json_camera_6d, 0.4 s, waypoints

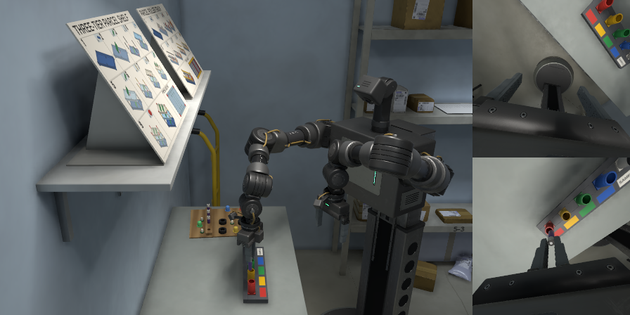R 50 353 1508, 1 93 37, 50 -33 80, 13. L 323 250 1446, 1 93 37, -50 -32 80, 110. Base. Camera 1060, -1 -93 -37
{"right": {"position": [0.050, 0.353, 1.508], "rotation": [-0.867, -0.176, 0.466, 0.498, -0.327, 0.803], "gripper": 0.013}, "left": {"position": [0.323, 0.250, 1.446], "rotation": [-0.866, 0.193, -0.462, -0.501, -0.320, 0.804], "gripper": 0.110}, "base": [0.000, 0.000, 0.000]}

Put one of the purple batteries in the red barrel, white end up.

{"right": {"position": [0.055, 0.366, 1.497], "rotation": [-0.867, -0.175, 0.466, 0.498, -0.323, 0.805], "gripper": 0.010}, "left": {"position": [0.322, 0.249, 1.447], "rotation": [-0.866, 0.193, -0.462, -0.501, -0.320, 0.804], "gripper": 0.110}, "base": [0.000, 0.000, 0.000]}
